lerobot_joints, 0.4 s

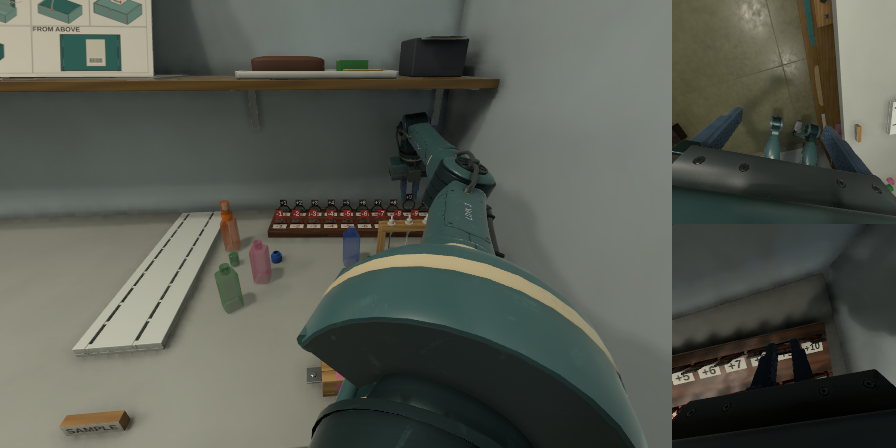R joints 82 93 -66 31 -111 84 3, 173 -872 75, 0 -28 -96, -91 -40 12, 19. L joints 129 25 -114 69 124 -98 39, 520 169 247, 0 0 -100, 0 -100 0, 110. Torso joints 253. Base. Head -67 29. Camera 65 -83 407, 34 -80 -49, -92 -39 0
{"right_j1.pos": 82.1, "right_j2.pos": 92.6, "right_j3.pos": -66.0, "right_j4.pos": 30.6, "right_j5.pos": -111.2, "right_j6.pos": 83.8, "right_j7.pos": 2.5, "right_grip.pos": 18, "left_j1.pos": 128.9, "left_j2.pos": 24.9, "left_j3.pos": -113.7, "left_j4.pos": 69.0, "left_j5.pos": 124.2, "left_j6.pos": -97.8, "left_j7.pos": 39.1, "left_grip.pos": 100, "t1.pos": 252.7, "forward.pos": 0.0, "left.pos": 0.0, "turn_left.pos": 0.0, "pan.pos": -66.8, "tilt.pos": 29.2}

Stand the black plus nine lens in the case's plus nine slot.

{"right_j1.pos": 80.9, "right_j2.pos": 92.6, "right_j3.pos": -67.7, "right_j4.pos": 30.2, "right_j5.pos": -108.7, "right_j6.pos": 82.3, "right_j7.pos": 2.7, "right_grip.pos": 14, "left_j1.pos": 128.9, "left_j2.pos": 24.8, "left_j3.pos": -113.7, "left_j4.pos": 69.0, "left_j5.pos": 124.2, "left_j6.pos": -97.8, "left_j7.pos": 39.1, "left_grip.pos": 100, "t1.pos": 252.7, "forward.pos": 0.1, "left.pos": 0.0, "turn_left.pos": 0.0, "pan.pos": -66.8, "tilt.pos": 29.2}
